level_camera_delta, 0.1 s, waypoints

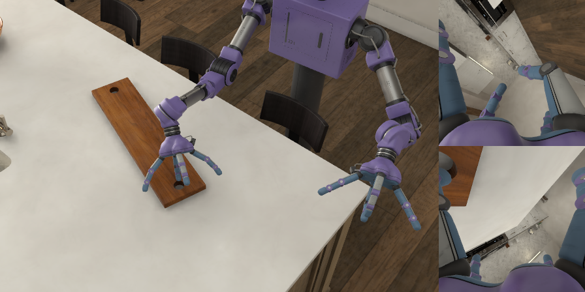R -134 1507 1135, 20 65 -73, 18 -76 -63, 195, tips 0 -137 159, 138 0 162, 0 138 162, -138 0 162. L 439 1297 864, -39 36 -85, 11 93 34, 44, tips 0 32 179, 146 0 158, 0 -32 179, -146 0 158. Camera 1664, 0 75 66, 100 0 0

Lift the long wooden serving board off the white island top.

R500534496500500500500t500500500i501500500m500501500r499500500 L473525517518486502501t500500500i500500500m500500500r500500500
